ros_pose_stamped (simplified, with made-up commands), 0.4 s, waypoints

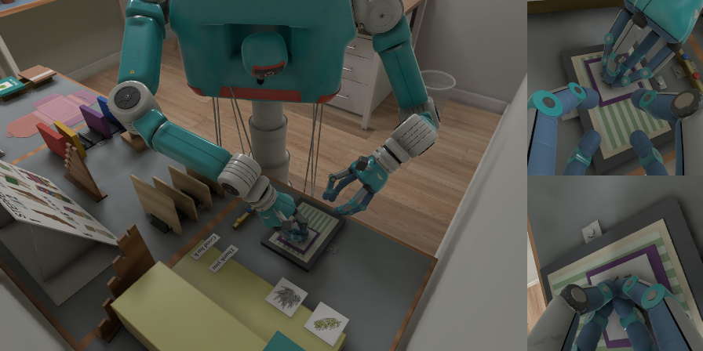R 431 148 32, -3 61 -79, -17 -78 -60, 0, tips 0 -6 124, 7 0 124, 0 5 123, -8 0 125. L 391 218 99, 36 -66 -66, -11 -73 67, 39, tips 0 26 123, 26 0 123, 0 -26 123, -27 0 123. Camera 941 171 691, -71 -15 -68, -17 98 -3
right_pose: {position: {x: 0.4306, y: 0.1480, z: 0.0318}, orientation: {x: -0.943, y: 0.075, z: 0.039, w: 0.321}}
right_gripper: {position: 0.0000}
right_thumb: {thumb_x: 0.0000, thumb_y: -0.0063, thumb_z: 0.1242}
right_index: {index_x: 0.0073, index_y: 0.0000, index_z: 0.1242}
right_middle: {middle_x: 0.0000, middle_y: 0.0050, middle_z: 0.1235}
right_ring: {ring_x: -0.0079, ring_y: 0.0000, ring_z: 0.1249}
left_pose: {position: {x: 0.3906, y: 0.2176, z: 0.0994}, orientation: {x: 0.910, y: 0.019, z: 0.193, w: 0.367}}
left_gripper: {position: 0.0394}
left_thumb: {thumb_x: 0.0000, thumb_y: 0.0264, thumb_z: 0.1231}
left_index: {index_x: 0.0263, index_y: 0.0000, index_z: 0.1229}
left_middle: {middle_x: 0.0000, middle_y: -0.0264, middle_z: 0.1227}
left_ring: {ring_x: -0.0270, ring_y: 0.0000, ring_z: 0.1229}

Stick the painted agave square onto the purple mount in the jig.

right_pose: {position: {x: 0.4303, y: 0.1469, z: 0.0325}, orientation: {x: -0.945, y: 0.076, z: 0.042, w: 0.315}}
right_thumb: {thumb_x: 0.0000, thumb_y: 0.0001, thumb_z: 0.1206}
right_index: {index_x: -0.0008, index_y: 0.0000, index_z: 0.1199}
right_middle: {middle_x: 0.0000, middle_y: -0.0009, middle_z: 0.1202}
right_ring: {ring_x: 0.0004, ring_y: 0.0000, ring_z: 0.1207}
left_pose: {position: {x: 0.3914, y: 0.2178, z: 0.0990}, orientation: {x: 0.910, y: 0.019, z: 0.192, w: 0.367}}
left_thumb: {thumb_x: 0.0000, thumb_y: 0.0265, thumb_z: 0.1230}
left_index: {index_x: 0.0265, index_y: 0.0000, index_z: 0.1228}
left_middle: {middle_x: 0.0000, middle_y: -0.0265, middle_z: 0.1226}
left_ring: {ring_x: -0.0271, ring_y: 0.0000, ring_z: 0.1229}
